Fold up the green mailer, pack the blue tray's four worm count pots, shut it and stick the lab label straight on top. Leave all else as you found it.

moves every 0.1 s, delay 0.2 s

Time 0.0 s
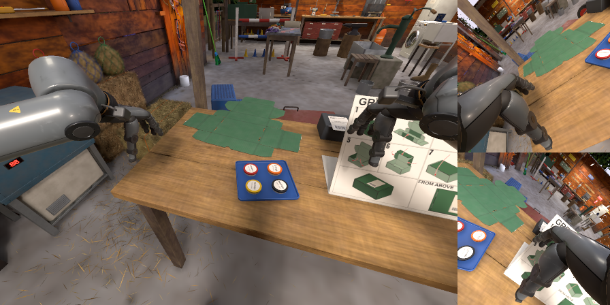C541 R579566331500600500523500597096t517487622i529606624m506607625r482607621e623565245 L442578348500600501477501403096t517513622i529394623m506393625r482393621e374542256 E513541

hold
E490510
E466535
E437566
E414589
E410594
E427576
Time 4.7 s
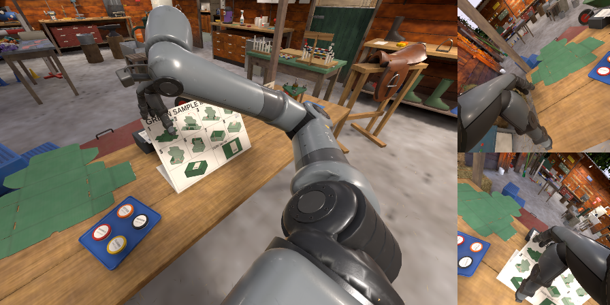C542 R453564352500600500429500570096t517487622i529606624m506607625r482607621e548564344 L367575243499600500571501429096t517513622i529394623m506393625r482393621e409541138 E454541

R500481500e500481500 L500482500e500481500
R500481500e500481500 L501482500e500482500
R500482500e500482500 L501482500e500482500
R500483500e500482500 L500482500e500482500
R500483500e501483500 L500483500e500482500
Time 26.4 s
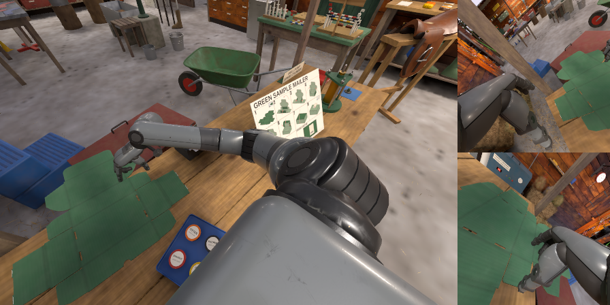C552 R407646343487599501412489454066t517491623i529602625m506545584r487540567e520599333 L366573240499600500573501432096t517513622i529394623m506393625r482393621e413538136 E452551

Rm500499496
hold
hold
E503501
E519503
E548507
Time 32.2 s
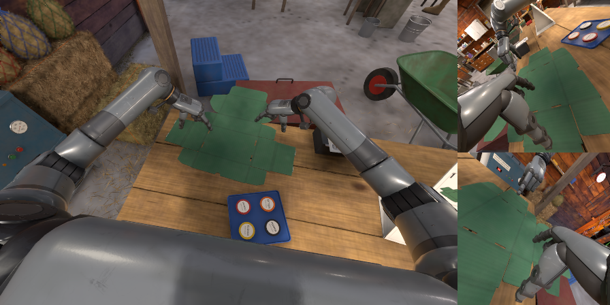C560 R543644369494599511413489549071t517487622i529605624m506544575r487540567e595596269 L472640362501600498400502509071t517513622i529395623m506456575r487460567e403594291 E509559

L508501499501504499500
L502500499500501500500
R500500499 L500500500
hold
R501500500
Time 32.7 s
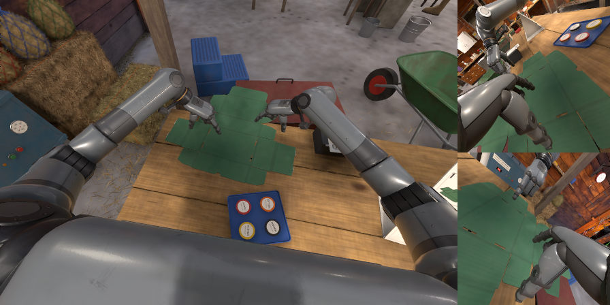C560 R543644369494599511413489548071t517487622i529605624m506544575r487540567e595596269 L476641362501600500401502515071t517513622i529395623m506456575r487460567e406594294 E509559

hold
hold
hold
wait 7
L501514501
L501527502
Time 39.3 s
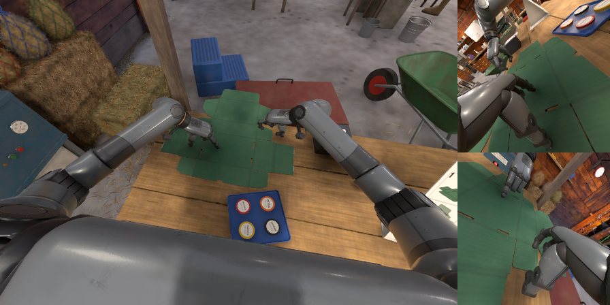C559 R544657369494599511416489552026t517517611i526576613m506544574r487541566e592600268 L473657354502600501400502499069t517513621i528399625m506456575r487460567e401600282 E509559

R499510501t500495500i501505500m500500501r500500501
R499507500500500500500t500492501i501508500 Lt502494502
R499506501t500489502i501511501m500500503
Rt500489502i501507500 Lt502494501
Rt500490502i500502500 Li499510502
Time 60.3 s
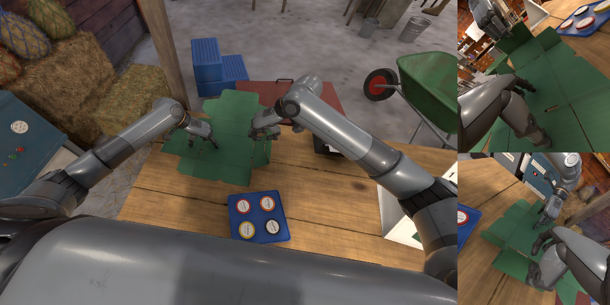C559 R530632341517598496405517527010t517526608i525561609m506543572r487541563e600591271 L473657354503600501400503499067t517512622i528402626m506456575r487460567e401600282 E509559

Rt500500499r500499503 Lt501496500
R499501502500501500500t500501499m500500501
Rt500502499
Rt500503499 Li499509502
hold
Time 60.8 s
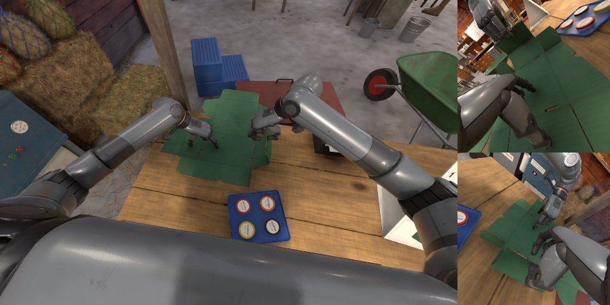C559 R530632341517598496406517528010t517526607i525561609m506544574r487540566e600591270 L473657354502600501400502499068t517513621i528401625m506456575r487460567e401600282 E509559

Rt500502500
R500502503t500501501
R499503504t500501501
hold
hold
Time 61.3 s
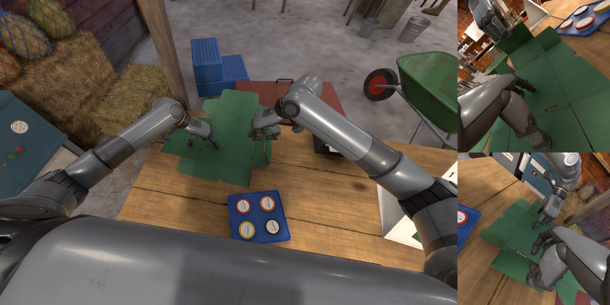C559 R530632342517598496406517528007t517528608i525561609m506544575r487540566e600591271 L473657354502600501400502499067t517513621i528401625m506456575r487460567e401600282 E509559

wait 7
Rt500499500
hold
hold
R509504500501500505500t500497500i500502499 L498503498t501493502i499511502
R519507498502500509500t500495500i500505500 L498494499t501489504i499514503
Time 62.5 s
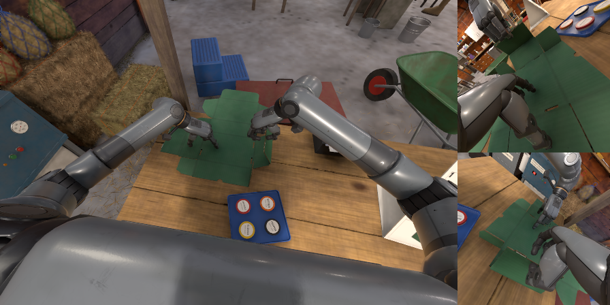C559 R530632342517598496406517528008t517527608i525561609m506544575r487540566e600591271 L473657354502600501400502499067t517513621i528401625m506456575r487460567e401600282 E509559

R525509496503500511500t500494500 L498487503t501491503
R525506495503499512500t500494499i500504500 L498483507t499496502
R523499495503498511500t500494500i500504500 L497487510501499500500t499501500i501493498
R521492497502497509500t500496500i500505500 L496494512501498499500t499500499i501487497
R520486498502496508500i500505500 L495498516501498498500i501490497
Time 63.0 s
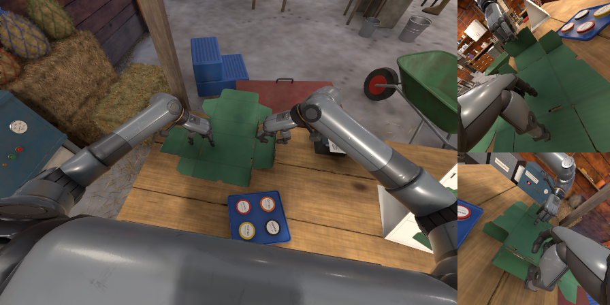C560 R540635340499600500404499528018t517520607i526566609m506544575r487540566e608592257 L472651355502600500400502499051t517503624i527415628m506456575r487460567e400598283 E509559

R518483498501496508500t500498500i500505500 L494500518501498498500t500497499i500497498
R512485499501497506500t500499500i500504500 L494501518501498499500t500497500
R504490500501498504500t500499500i500504500 L494501519502497499500t500495500i500503500
R496495501i500504500 L494502519502497499500i500505500
R490499502499501499500t500499500i500504500 L493502519501498498500t500495498
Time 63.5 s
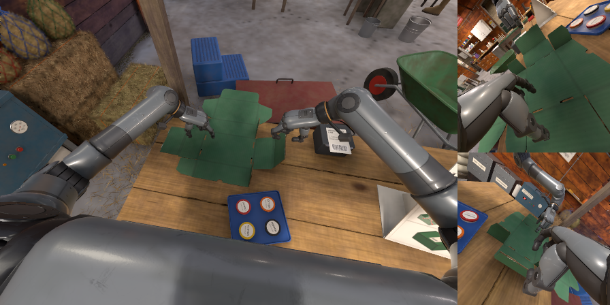C560 R548627339485599504404485522026t517516608i526573609m506544575r487540566e611590252 L470650364505600502400505495054t517501623i528405625m506456575r487460567e403598286 E509559

R487501503499503498500t500497502i500504502 L494502519501498498500t500496496i500504498
R485502503499503498500t500498501i500503501 L494502519502498499500t500495493i500504495
R484502503499502498500t500495505i500505505 L494501519502498499500i500505493
R485503503500502497500t500497503i500503503 L494501519501497499500t500496493i500504493
R485503502500503497500t500495507i500505506 L494502519501497499500t500497494i500504493
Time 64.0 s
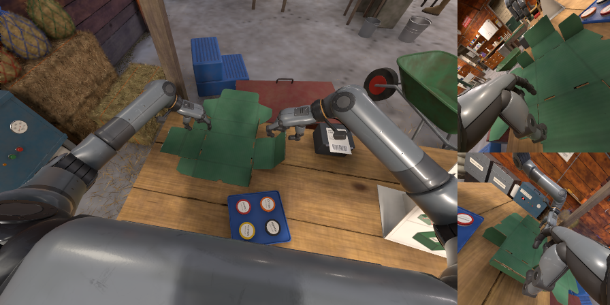C560 R542627340487599503404487524031t517514609i527579611m506544575r487540566e609591256 L467651374507600505401508491042t517493618i527413622m506456575r487460567e407597291 E509559

R484502502500503498500t500498504i500502503 L494502518502498499500t500496499i500503500m500500499r500500499
R484502503500502498500t500495507i500502506 L495504516502498499500t500489498i499511498m500500497r500500498
R484502503499502498500t500498503i500502503 L496507513501498499500t500497497i500503496m500501500r500499500
R485503503499503498500t500495506i500506507 L498512509t500492498i499508497m500500499r500500499
R485503503500503498500t500498504i500503503 L500515505t501487497i499512496m500500497r500500497
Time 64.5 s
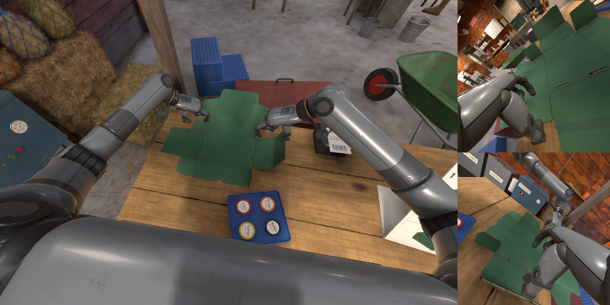C560 R534628342492600502405491529040t517507618i527585619m506544575r487540566e606592260 L464653384509599508401510487028t517484613i527423616m506456574r487460566e412596296 E509559

R485503503500502498500t500493504i500506504 L500517501501500500500t500502500i500498500m500500501r500500501
R485503502500502498500t500499502i500501502 L501516500t500498499i500502498m500500499r500500499
R485503502500503498500t501495501i501506502 L500510500t499510499i501491497m500500503r500500502
R486506503499503498500t500499500i500500501 Lt499511500i501494498
R485508505499502498500t500493500i500505500 Lt500513501
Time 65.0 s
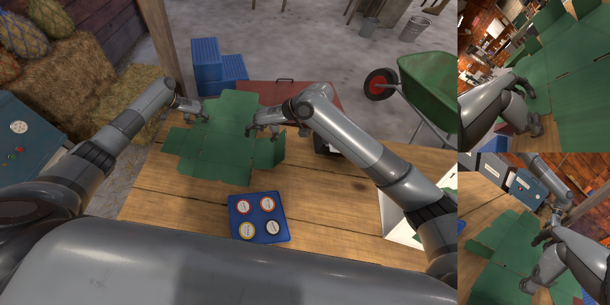C559 R526630343496600502406495534049t516502623i528592625m506544575r487540566e601594265 L464659387510599509402511486019t518477608i526428612m506456573r487460565e416597299 E509559

R484510505499502498500t500495500 Lt500513502r500500501
R478518504t500492500i501507500 Lt499513501
R472527504t500497500i500503500 L495508498t499513501
R470533505t500494499i500505499
R473533505t500498500i500502500 Lt500505500
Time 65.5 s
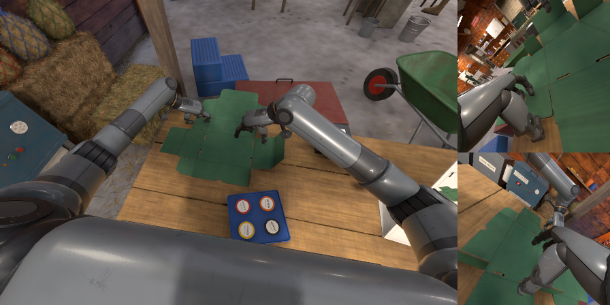C559 R514638345499600500407499537063t517492623i528600625m506544575r487540566e594598270 L464659387509599509402510486032t517487609i527421610m506456575r487460567e415597299 E509559

R478531503t501495499i501505499
R484527502
R490521502
R495516502
R498514501 Lt499505499
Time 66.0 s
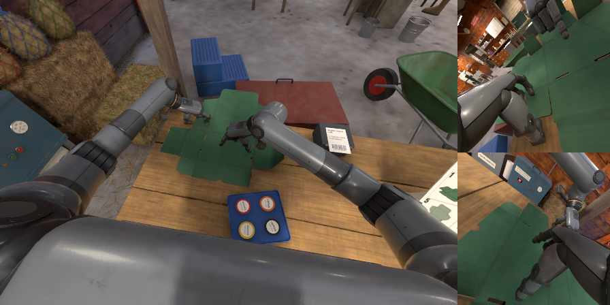C559 R504654347499600500407499537071t517487622i529605624m506544575r487540566e585603271 L464659387509599509402510486032t517487609i527421610m506456575r487460567e416597298 E509559

R499513501
R499514501
R499514501 L497507500
R501514500t499503501
Rt499505502 L498507501
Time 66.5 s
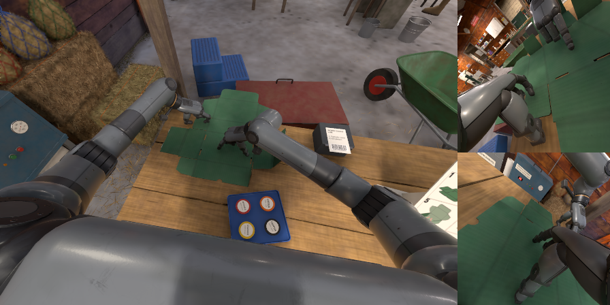C559 R503658348498600501407498537074t517484621i529604624m506544575r487540566e583604272 L464660387509599509402511486032t516487609i527421610m506456575r487460567e416597299 E509559

Lt501504499
Rt500506502i500502499 Lt501504500
Rt500507502 L498507501t501503500
L502506500
Rt500508503 L506505500t502503500
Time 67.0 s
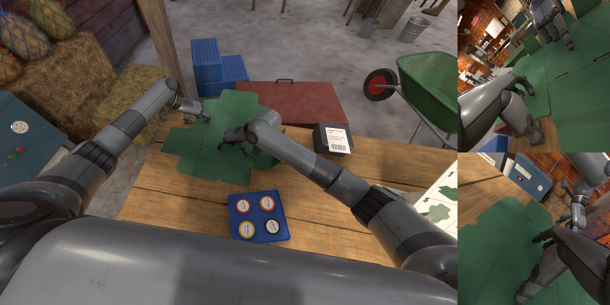C559 R503658348499600501407498537074t517484621i529605624m506544575r487540566e583604272 L464659387509599509402511486032t516487609i527421610m506456575r487460567e416597299 E509559

L509504499
Rt500509503 L510502499
Rt500510503 L507497500
Ri500500499 L506490500
Rt500511504i500499500 L507482500
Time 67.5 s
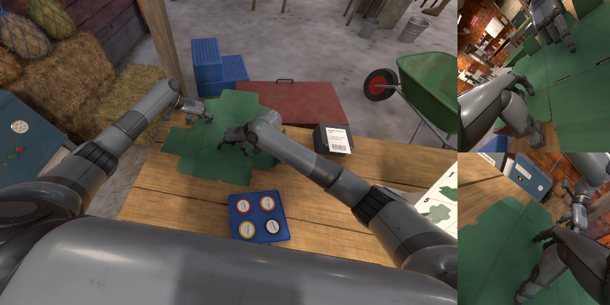C559 R504658347498600501407498537074t517484621i529605623m506544575r487540566e583604272 L467659386509599509401510486036t516492609i527421610m506456575r487460567e416597299 E509559

Rt500512504i500498501 L510479499
Rt500513504i500496502 L515478499
Ri499494502 L519479498
Rt499514504i499492502 L524483497
Ri499491502 L528488496
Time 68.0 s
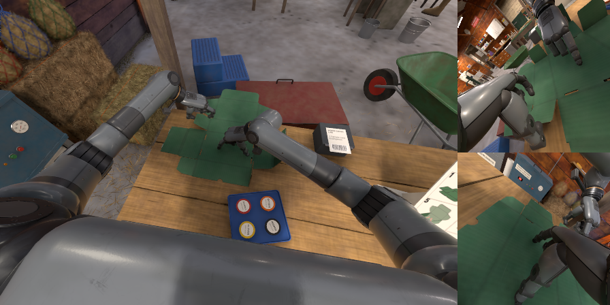C559 R504658348498600501407498537073t517484621i529604624m506544575r487540566e584604272 L472647385509599509401511486037t516492609i527421610m506456575r487460567e414596299 E509559

Rt500515504i499490502 L529494496e505500503
Ri499489503 L530502496
Rt500516505i499488503 L529511497t501500500
Rt500517505i498486504 L527516497
R502514500 L523520497
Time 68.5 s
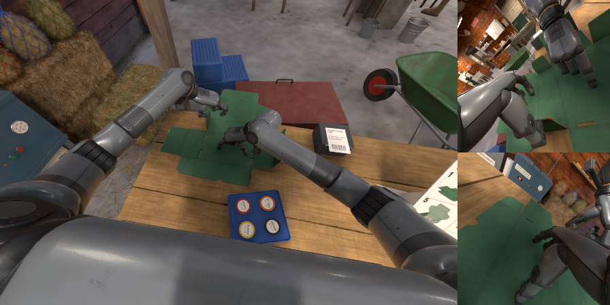C559 R503658348498600501407498537073t517484621i529604624m506544575r487540566e583604272 L487645382510599508402511486035t518490609i527421610m506456575r487460567e417597300 E509559

Rt500518505 L519524498t499500500
R502514500 L513526499
Rt501519505 L508524500
Ri499488502 L503515502
Rt501520505 L501507502t499500500
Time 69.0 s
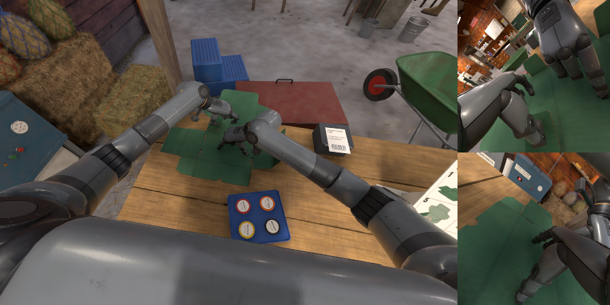C559 R503658348498600501407498537072t517485621i529602625m506544575r487540566e583604272 L496657380510599508402511486035t517490609i527421610m506456575r487460567e424600299 E509559

hold
Rt501521505
Ri499487503 L499500503
Rt501522505 L497489503
L494476504
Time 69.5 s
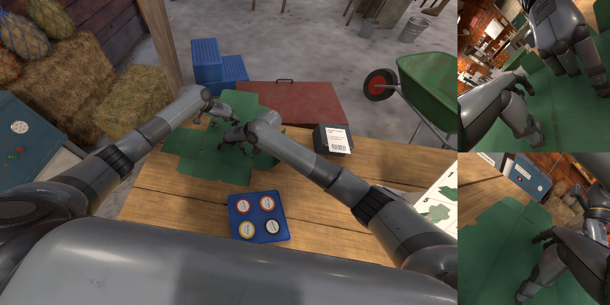C559 R503658348498600501407498537072t517485621i529603624m506544575r487540566e583604272 L496656380510599508402511486035t517490609i527421610m506456575r487460567e424601299 E509559

Rt501522505 L486470503
R502514500t501522505 L478470501t500499500
Rt501523505 L468478491t501497500
L461488481
L464499470t501497500
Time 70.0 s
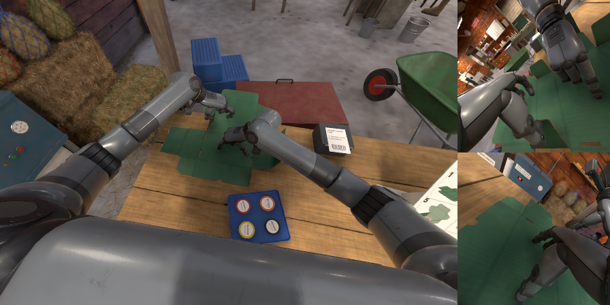C559 R503658347498600501407498537071t517486621i529603624m506544575r487540566e583604272 L484641377510599509402511486033t517489609i527421610m506456575r487460567e414598297 E509559

L470506463
Rt501523505 L473510460498503500500t500499500
Rt501524505 L473513459497506500500
L473514461497508500500
L473515461496510501500
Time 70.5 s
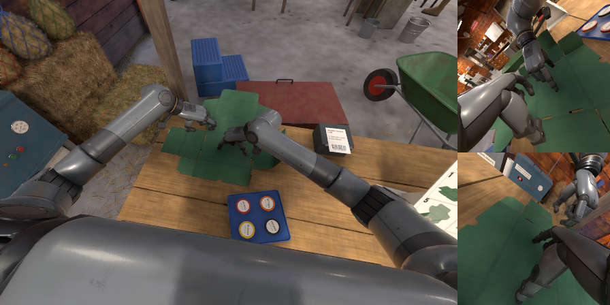C559 R503658348498600501407498537070t517486622i529603624m506544575r487540566e583604272 L468645355510599507401511491031t517486609i527421610m506456575r487460567e396598279 E509559

L473515461496511501500
L474515463496510501500
L478515469497509501500
L483516476497508500500
Rt502524505 L490517487
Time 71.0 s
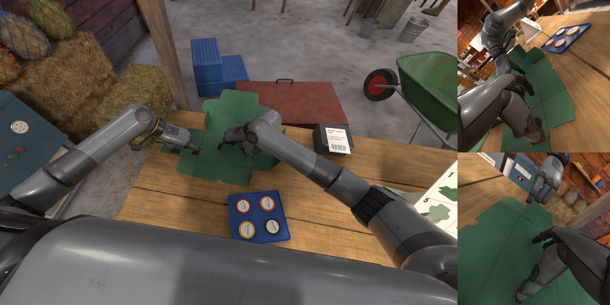C559 R503658348499600501407498537070t517487622i529603624m506544575r487540566e583604272 L455652335509600501401509509031t517486609i527421610m506456575r487460567e387594264 E509559

L496518496
L499518500
L500516502
L501511502
hold
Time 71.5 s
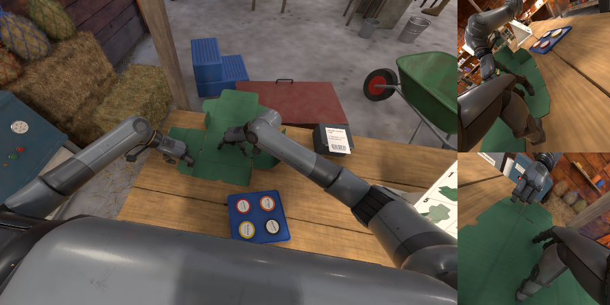C559 R503658348499600501407498537070t517487622i529603624m506544575r487540566e583604272 L453660332509600499401509511031t517486609i527421610m506456575r487460567e387595262 E509559

hold
Rt502523505 L503502501
Rt502522505 L507503500
L509503500
L509502500
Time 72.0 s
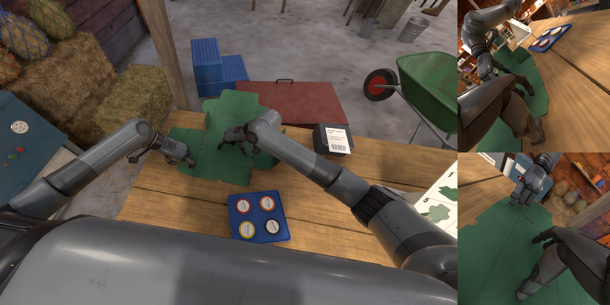C559 R503658348499600501407498537069t517487622i529603624m506544575r487540566e583604272 L455660332509600499401509511031t517486609i527421610m506456575r487460567e387596262 E509559

L508497500
Rt501521505 L507490500
Rt501520504 L508483500
L511479499t500496498
Rt501519504 L515478499t500495498
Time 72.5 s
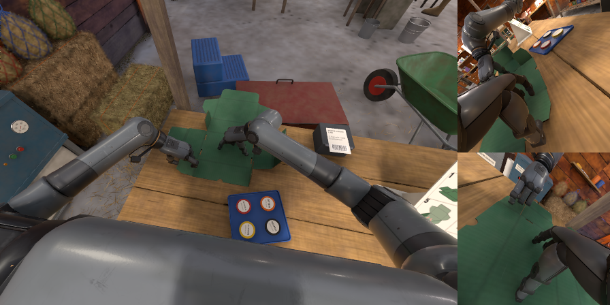C559 R504658348498600501407498537069t517488622i529602625m506544575r487540566e584604272 L457656331508600499401508511035t517490611i527421610m506456575r487460567e387595262 E509559

L520479498t501494497
L526482497
L530488496t501494498
L531496496
L531504496499500499500t500498500
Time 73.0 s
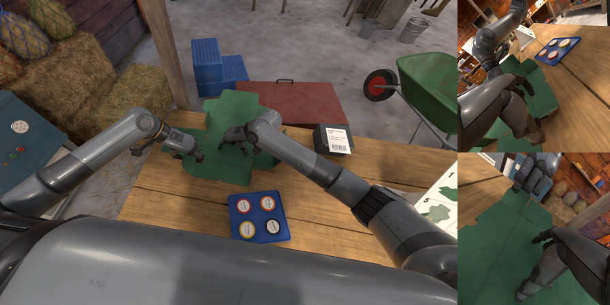C559 R503658348499600501407498537069t517488622i529602625m506544575r487540566e583604272 L468644329508600500401508511029t517484607i527421610m506456575r487460567e387594265 E509559

L529512497t500500501
Rt502518504 L526518497t500502502
R502515500 L522524497t499505502
L520526498t499505502
Rt502518504 L514525500
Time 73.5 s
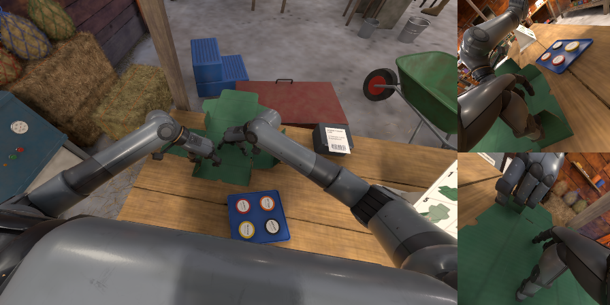C559 R503658348499600501407498537069t517488622i529602625m506544575r487540566e583604272 L480649326508600499401508511028t518483608i527421610m506456575r487460567e393600268 E509559

L509522501t500503501
L504514501
Rt502517504
L500503502500500500500
Rt502516504
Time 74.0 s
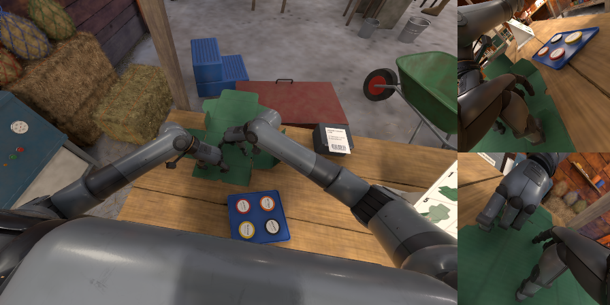C559 R503658348498600501407498537069t517487622i529602625m506544575r487540566e583604272 L485658325509600499401509511032t517487609i527421610m506456575r487460567e396603268 E509559

Rt502516504 L499500502
Rt502515504 L497488502
R503515499 L494474504t499500500
L485468507
L475469511499502499500
